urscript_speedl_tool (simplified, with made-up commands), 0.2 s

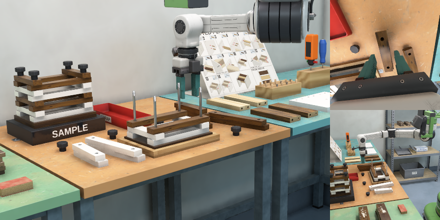R 67 376 1794, 0 100 0, 82 0 58, 48. Base. Camera 1280, -1 23 97, 100 3 0

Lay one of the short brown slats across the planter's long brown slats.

speedl(in_tool([0.000, 0.001, 0.089, 0.00, 0.00, 0.00]), a=5)
rq_move(125)
set_base([0.000, 0.000, 0.00])
